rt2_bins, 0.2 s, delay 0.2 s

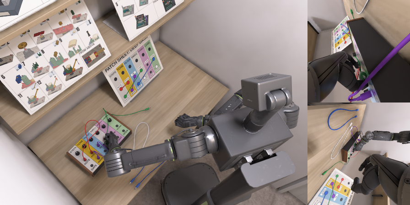R 336 124 980, 88 32 -36, -33 94 3, 12, tips 14 22 90, 14 57 92, 6 37 62, -9 33 56, -18 33 50. L 380 540 867, 58 65 -49, -77 63 -6, 12, tips 18 -22 89, 14 -57 92, 5 -37 62, -8 -34 55, -18 -33 50. Base. Camera -187 516 2187, 46 -21 -86, -32 -95 6

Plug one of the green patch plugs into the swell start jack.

0 128 128 128 128 128 128 216 128 128 128 128 128 128 128 128 128 128 128 128 128 128 128 119 117 154 128 128 128 217 127 128 128 128 128 128 128 128 128 128 128 128 128 128 128 128 128 128
